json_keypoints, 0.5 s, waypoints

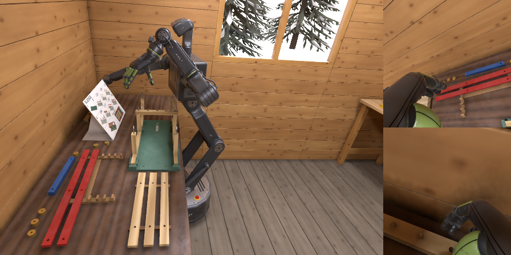R 619 -457 43, 6 46 -89, 98 -21 -4, 41, tips 15 19 125, 24 75 125, 7 75 125, -10 40 66, -22 39 59. L 361 400 488, 1 0 -100, -99 -17 -1, 96, tips 15 12 123, 21 -106 124, 4 -106 125, -13 -107 122, -28 -104 102. Base. Camera 477 1402 831, -31 -82 -48, -95 31 7
{"right": {"points": [611.0, -512.1, 149.2, 588.9, -450.3, 44.2, 648.2, -463.3, 41.7], "thumb": [14.9, 18.8, 124.6], "index": [23.7, 74.6, 125.3], "middle": [6.5, 74.6, 125.5], "ring": [-9.9, 40.1, 65.7], "little": [-21.7, 39.4, 59.3]}, "left": {"points": [359.5, 399.4, 608.4, 303.5, 389.6, 487.8, 417.8, 409.5, 488.9], "thumb": [15.1, 12.0, 123.1], "index": [21.1, -105.7, 124.2], "middle": [4.0, -106.2, 125.3], "ring": [-12.5, -106.9, 121.5], "little": [-28.1, -104.4, 102.2]}, "base": [0.0, 0.0, 0.000]}

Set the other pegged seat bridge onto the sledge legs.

{"right": {"points": [619.6, -477.7, 130.0, 597.6, -415.9, 25.0, 657.0, -428.9, 22.5], "thumb": [15.0, 18.0, 124.6], "index": [23.6, 74.3, 125.4], "middle": [6.5, 74.3, 125.5], "ring": [-9.9, 40.0, 65.7], "little": [-21.1, 39.5, 59.1]}, "left": {"points": [359.3, 399.4, 608.3, 303.4, 389.6, 487.7, 417.7, 409.4, 489.0]}, "base": [0.0, 0.1, 0.000]}
